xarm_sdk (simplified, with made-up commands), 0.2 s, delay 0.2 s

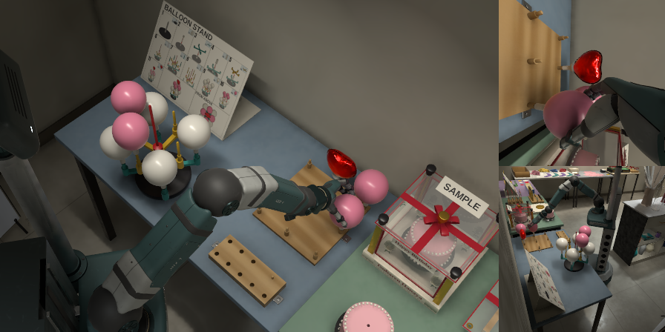R 679 284 154, 59 -25 -77, 40 92 0, 86, tips 15 -4 125, 21 98 126, 4 95 125. Base. Camera 243 -533 1597, 11 57 -82, 98 -18 1
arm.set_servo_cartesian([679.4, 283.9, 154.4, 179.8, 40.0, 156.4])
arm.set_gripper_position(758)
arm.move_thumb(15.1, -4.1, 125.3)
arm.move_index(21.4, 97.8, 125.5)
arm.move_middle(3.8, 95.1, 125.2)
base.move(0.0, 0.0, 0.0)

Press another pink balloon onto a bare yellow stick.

arm.set_servo_cartesian([668.9, 291.3, 206.4, 179.8, 40.0, 157.4])
arm.set_gripper_position(599)
arm.move_thumb(15.6, 5.0, 127.3)
arm.move_index(21.3, 91.1, 126.6)
arm.move_middle(3.8, 92.3, 125.2)
base.move(0.1, 0.0, 0.0)
